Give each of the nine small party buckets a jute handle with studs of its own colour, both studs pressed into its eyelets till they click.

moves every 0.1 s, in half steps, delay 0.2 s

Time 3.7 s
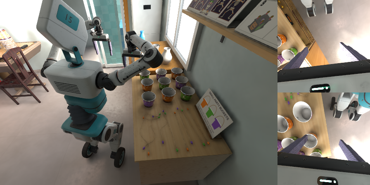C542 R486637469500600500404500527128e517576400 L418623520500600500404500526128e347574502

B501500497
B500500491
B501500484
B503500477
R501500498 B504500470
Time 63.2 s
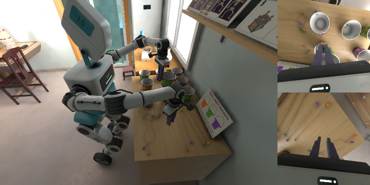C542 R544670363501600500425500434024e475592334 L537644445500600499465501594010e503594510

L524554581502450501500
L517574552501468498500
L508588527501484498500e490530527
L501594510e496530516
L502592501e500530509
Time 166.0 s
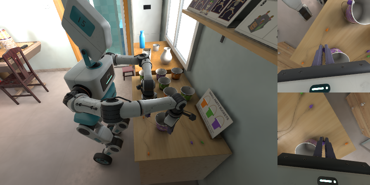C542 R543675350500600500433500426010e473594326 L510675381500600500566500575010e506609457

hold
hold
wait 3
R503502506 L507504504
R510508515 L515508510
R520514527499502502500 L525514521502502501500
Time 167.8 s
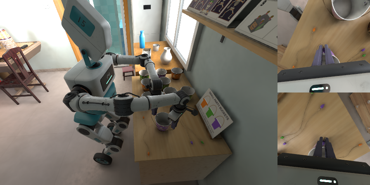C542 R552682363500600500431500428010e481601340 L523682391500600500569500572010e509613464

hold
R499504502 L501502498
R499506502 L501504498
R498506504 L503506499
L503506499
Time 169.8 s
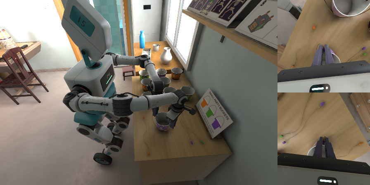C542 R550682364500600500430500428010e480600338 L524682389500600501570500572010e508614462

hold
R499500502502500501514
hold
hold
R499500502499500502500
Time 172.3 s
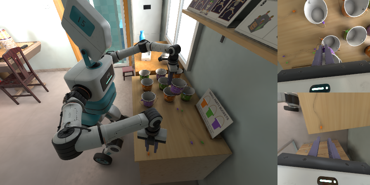C542 R510670320501600495598498482029e441598298 L556651441500600500496500600010e508598495

L569506612501450498500
L563516602502456496500
L554532584502462496500
L540550560503474499500
L524568536503484499500
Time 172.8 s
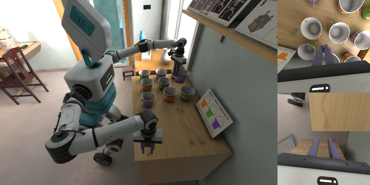C542 R506670318499600495600500492032e437599295 L574653471499600499452500588010e507601502

L513582514
L504586505
L500576500498500499500
L499560497
L501540498
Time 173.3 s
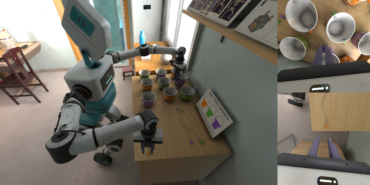C542 R506670318499600495600501491032e437599295 L579674478500600501443499582010e508610503

L500524500500500500514
L500510500
hold
hold
hold
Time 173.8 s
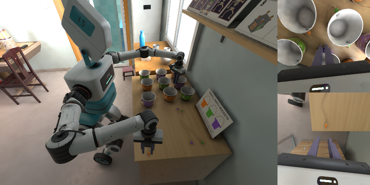C542 R506670318499600495600501491032e437599295 L579682478500600500442500582010e508615505

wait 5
R498500499
hold
hold
hold
R502512505 L496486498
R502526513 L495470502500498500500
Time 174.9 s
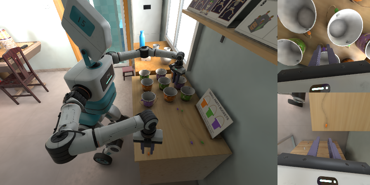C542 R506670318499600495600501491032e436599295 L579682478500600500442500582024e508615505

R504548525e518506505 L498454520499486497500
R508568536e526510507 L503446545500472496503
R509574541e531514510 L505460578499454493500
R508572539e531518510 L506482606498438492506
R506552531e523514508 L509496626496426491500
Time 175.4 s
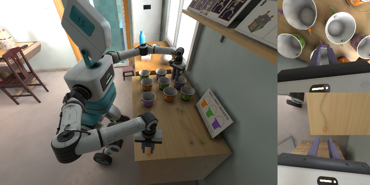C542 R507680324499600495600501491032e440601296 L578672483502600500434501575024e507610509

R503532520e513506505 L509498630495422488500
R501516510 L507500620495428488500
R501504503 L505500603494440490500
L505508571495458493500
L502512542497474496503
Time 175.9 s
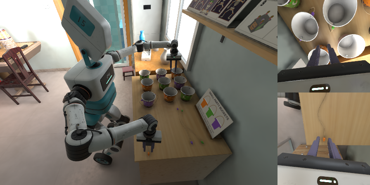C542 R508693331499600495600501491032e447604299 L580670516512599501402511517030e498610526

L501508519
L502502505500498500500
hold
hold
hold
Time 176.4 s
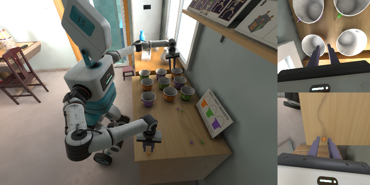C542 R508693330499600495600501491032e446604299 L581672527515599501401515494030e496611530

hold
hold
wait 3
L499508502500498500500
L501520503
L500534504
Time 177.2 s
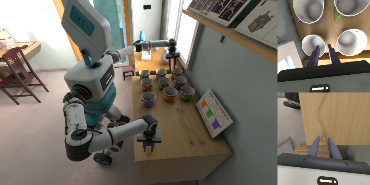C542 R508693330499600495600501491032e446604299 L581672527515599501401515494033e496611530

L501544503501498498500
L501538503
L500524500500500500467
L500510500
hold
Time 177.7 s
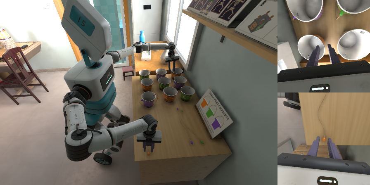C542 R508693330499600495600501491032e446604299 L581680528515599502401515492033e496615531

hold
hold
hold
L500498500
L500486500
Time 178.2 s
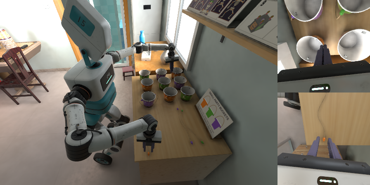C542 R508693330499600495600501491032e446604299 L581682528515599501401515493002e496615531

L501470498
L498440492
L493414483500504500500
L483392452500510500500e495448497
L472382417500518500500
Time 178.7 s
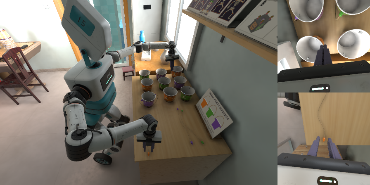C542 R508693330499600495600501491032e446604299 L581674527515599501401515493002e496613530

L458394381502526501500
L447420355501532503500
L444452344499536502500
L442476343498538504500
L444492349498540504500
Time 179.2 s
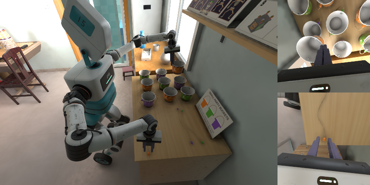C542 R508693330499600495600501491032e447604299 L572646501516599499402516513002e494600529

L445500354499540502500e519488460
L445502363497538501500e522488455
L448502369497538501500e523490449
L449512377499540502500
L450522382499538502500
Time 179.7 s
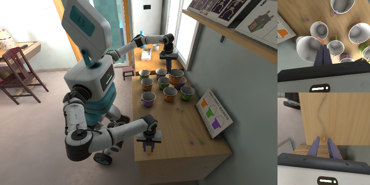C542 R508693330499600495600501491032e447604299 L557643460514599494413515547002e500596519

L453538390497538501500
L454556400497538501500
L457574408497538501500
L458588414500538500500
L459594421500538500500
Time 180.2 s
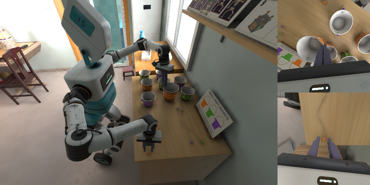C542 R508693330499600495600501491032e447604299 L543651429510599489436514576002e506598503

L460592428497538501500e513538455
L466578441497534501500
L472560455498526499500
L482540470498518499500
L489524483500512500530
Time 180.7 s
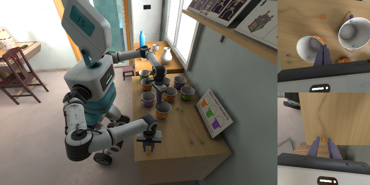C542 R508693330499600495600501491032e447604299 L532676408505599487467514593002e511609489

L497512494
hold
L500502500
hold
hold
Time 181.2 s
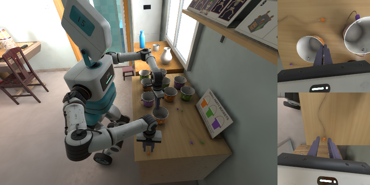C542 R508693330499600495600501491032e446604299 L529682403504599486476514596004e511612486

hold
hold
L494484499502492501500
L486468497503478504500
L473454490503458506500
L461450488507440508500
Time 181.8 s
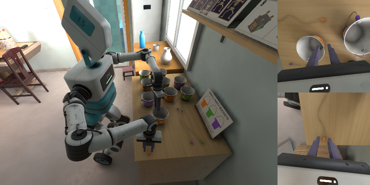C542 R508693330499600495600501491032e446604299 L529681403503599487474514595032e511612486

L451466482509424509500
L443494480510412510500
L440530481511406508500
L443558480511408504500
L448578483511418501500
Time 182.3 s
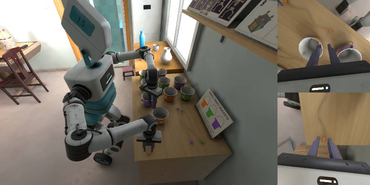C542 R508693330499600495600501491032e447604299 L517672399502600495422505563032e510604477

L456586485509430500500e495526459
L469568490506450501500e496522470
L482540495503470499500
L492518498500486500500
L498506499
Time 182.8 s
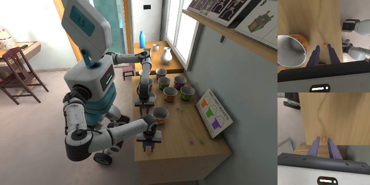C542 R508693330499600495600501491032e446604299 L504691395500600505400500497032e509609465

hold
hold
R500506500500500500497 L500504500500502500497
R500514500 L500512500
R502524501 L501524498500504500500
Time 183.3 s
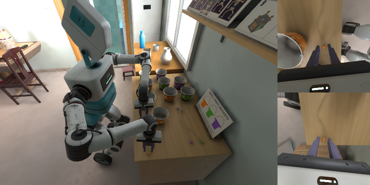C542 R508693330499600495600501491032e446604299 L503693394499600505400500491032e508611464

R503530499500500500491 L501532498500506500493
R501530498 L500528500
R500522500 L500520500
R500512500 L500512500
R500504500501500498478 L500504500500500500478
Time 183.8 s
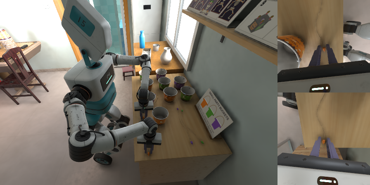C542 R509700330499600495600501491022e448606299 L503700394499600506400500494022e509614463

hold
hold
hold
R500498500 L500498500
R499486502 L501486498
R499470506 L500470496498500499500
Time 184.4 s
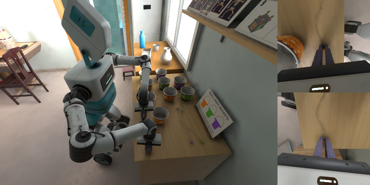C542 R509701330500600495600500491010e448607299 L503701394500600506400500494010e509615463

R498440517502500501500 L501440485496500498500
R499414527506502501500e492468502 L503416474494502499500
R508410532506512501500e501462510 L501410473495512502500
R523420533506524501500e516462520 L498418478496526500500
R544444533504544502500e537472532 L496444491497548501500
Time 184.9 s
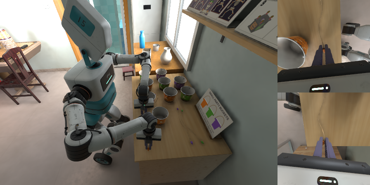C542 R508688334500600497600500491010e446602299 L504688391500600503400501495010e508609463

R562468532500564500500 L495470502500570500500
R577488538498578499500 L495488504500586500500
R584498543498588499500 L495498502500594500500
R584502550499592497500 L496502498502598501500
R581502556499592497500e565496577 L500502491502600501500
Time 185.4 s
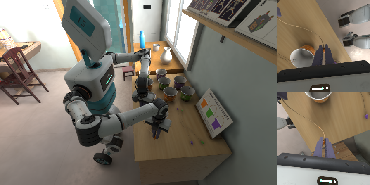C542 R520675342498600500587501451010e458596309 L503675388501600500408501539010e507604463

R574500561499592497500 L506500485500600500500
R568500564497590496500 L512500482500598500500
R554502559499580497500 L518500480500588500500
R540502552499568497500 L521500482500574500500
R527500535499548497500 L516500488500552500500
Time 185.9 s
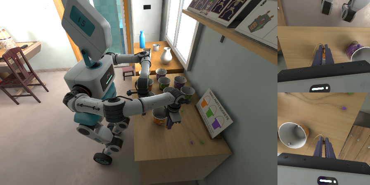C542 R543675360499600500509500400010e476596331 L504675386500600500487500599010e507607460

R514500521501528498500 L509500491500530500500
R506500510501514498500 L505500496498514499500
hold
L500500500500502500500
hold
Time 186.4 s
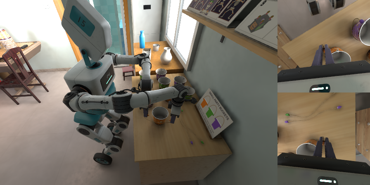C542 R550675369500600500470500405010e481598341 L507675382500600500529500596010e506609458

hold
hold
R499502502
R501504507 L503504506
R503508515 L508508515
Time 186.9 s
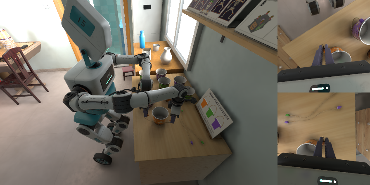C542 R550675369500600500469500405010e481597341 L507675382500600500531500595010e506609458

R506514531 L513514530
R509520546 L518518542
R512522550 L520522547
R514522546500502500500 L518522546
R511516534 L513516534
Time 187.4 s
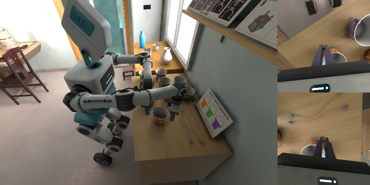C542 R551679377500600500469500405010e483600346 L511678390500600500531500595010e508610464

R506510522 L507508520
R500504509 L507504508
R494500503 L509502500
R495498502 L508500498
R494500503 L504498497
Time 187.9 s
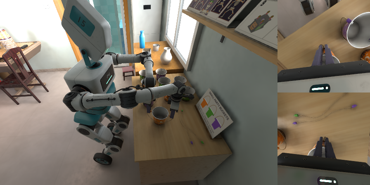C542 R553682383500600500469500405010e485603353 L514682396500600500531500595010e510612472

L503500499
R498502499
R498504499 L503502499
R497504501 L503504499
R497506501 L503506499
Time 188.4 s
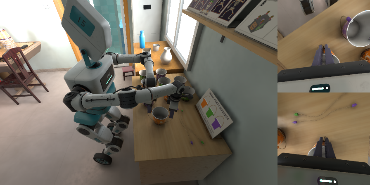C542 R552682384500600500469500405010e485602352 L514682396500600500531500595010e510612471

hold
R497502501 L503502499
R496500503 L504500497
R495500502 L505498498
R492498502 L508498498
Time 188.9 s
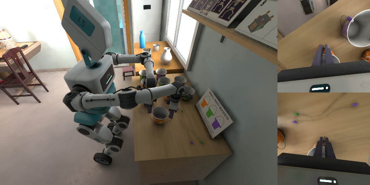C542 R552683384500600500469500405010e485603351 L515683396500600500531500595010e510613471

R488498505 L514496496
R485498508 L516496495
R482500508 L519496494
R485500508 L516498495
R485502508 L515498497
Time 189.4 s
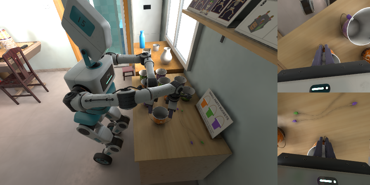C542 R550682384501600500468500405010e484601350 L516682395499600501531500595010e510613470

hold
R492504507 L510498499
R498506504 L504498500
L502500501
L502500501
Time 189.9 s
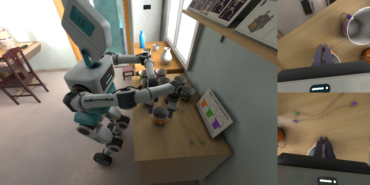C542 R550682384502600500468500405010e484601349 L516682395498600501531500595010e510613470

hold
R499500502
R499500502500500500514
hold
hold
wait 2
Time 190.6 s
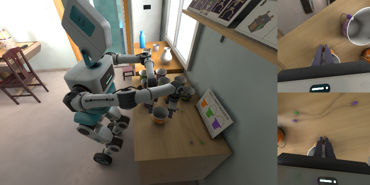C542 R550682384500600500469500405010e484601350 L516682396500600500531500595010e510613470

hold
R501498498
R503490499
R506478497
R502462488
R495450477 L500498500
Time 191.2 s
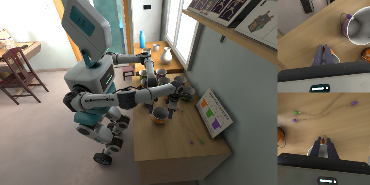C542 R550681384500600500468500405024e484601350 L516682396500600500531500595010e510613470

R488456459 L500486500
R485472448e482472463 L500468500
R489486458 L503440506500498500500
R492494473 L508414518500496500500
R496500486 L521400541500488500500
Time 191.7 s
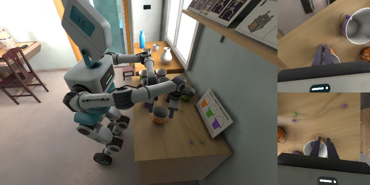C542 R548671376500600500468500405024e481595344 L516679396500600500531500595010e510611471

L533400566502482501500e495446552
L546422591502474501500
L556448610500468500500
L561476618500468500500
L562492620502466501500
